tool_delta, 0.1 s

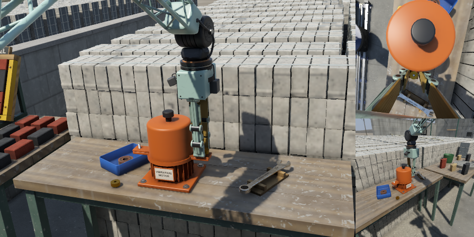R 35 487 1084, 0 100 0, 35 0 94, 35. Camera 1402, -2 34 94, 100 7 0

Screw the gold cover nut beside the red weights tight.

R500497499500500488500
